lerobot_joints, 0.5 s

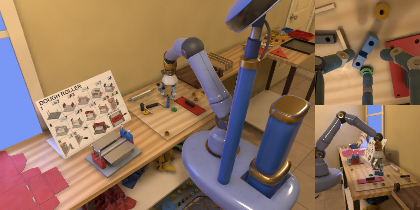R joints -14 33 -33 99 21 54 108, 524 -91 72, 1 0 -100, -71 -70 0, 47, tips 0 -31 147, 27 16 146, -27 16 147. Torso joints 517. Base. Camera -395 796 909, 62 -53 -58, -66 -75 -1
{"j1.pos": -13.7, "j2.pos": 32.7, "j3.pos": -33.0, "j4.pos": 99.3, "j5.pos": 21.1, "j6.pos": 54.0, "j7.pos": 107.8, "grip.pos": 33, "thumb_x.pos": 0.0, "thumb_y.pos": -31.4, "thumb_z.pos": 146.5, "index_x.pos": 27.0, "index_y.pos": 15.6, "index_z.pos": 146.2, "middle_x.pos": -27.0, "middle_y.pos": 15.9, "middle_z.pos": 146.6, "t1.pos": 517.3, "forward.pos": 0.0, "left.pos": 0.0, "turn_left.pos": 0.0}

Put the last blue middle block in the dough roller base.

{"j1.pos": -12.9, "j2.pos": 34.4, "j3.pos": -31.8, "j4.pos": 100.2, "j5.pos": 22.3, "j6.pos": 51.7, "j7.pos": 106.3, "grip.pos": 33, "thumb_x.pos": 0.0, "thumb_y.pos": -31.4, "thumb_z.pos": 146.5, "index_x.pos": 26.2, "index_y.pos": 15.2, "index_z.pos": 146.2, "middle_x.pos": -26.3, "middle_y.pos": 15.4, "middle_z.pos": 146.6, "t1.pos": 517.3, "forward.pos": 0.1, "left.pos": 0.1, "turn_left.pos": 0.0}
